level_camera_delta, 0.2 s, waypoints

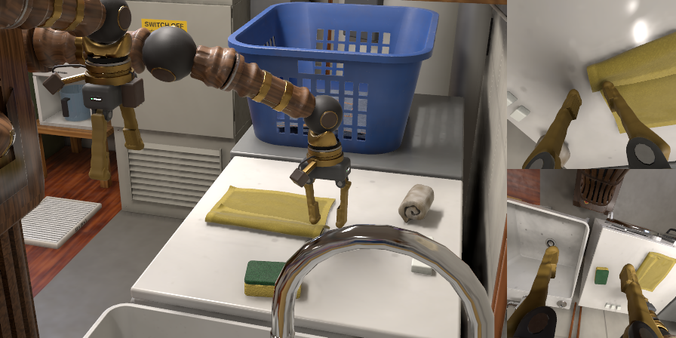R -207 401 924, 0 100 0, 28 0 96, 100. L 140 633 1155, 8 100 -4, -90 9 43, 37. Camera 670, 0 42 91, 100 1 0

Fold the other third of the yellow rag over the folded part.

R500500500500500500500 L503511501500500499500
